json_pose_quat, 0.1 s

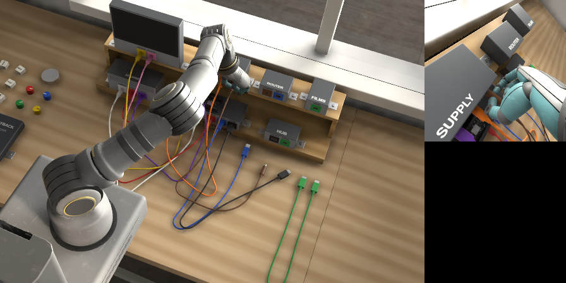R 577 -151 906, 8 31 -95, 4 -95 -31, 0, tips 14 29 90, 16 46 92, 5 38 53. Base. Camera -396 -458 2160, 53 19 -83, 39 -92 4
{"arm": {"position": [0.577, -0.151, 0.906], "rotation": [0.157, -0.987, -0.016, -0.043], "gripper": 0.000, "thumb": [0.014, 0.029, 0.090], "index": [0.016, 0.046, 0.092], "middle": [0.005, 0.038, 0.053]}, "base": [0.000, 0.000, 0.000]}

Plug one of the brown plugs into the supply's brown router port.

{"arm": {"position": [0.585, -0.147, 0.908], "rotation": [0.157, -0.987, -0.016, -0.044], "thumb": [0.019, 0.054, 0.073], "index": [0.022, 0.023, 0.072], "middle": [0.005, 0.038, 0.052]}}
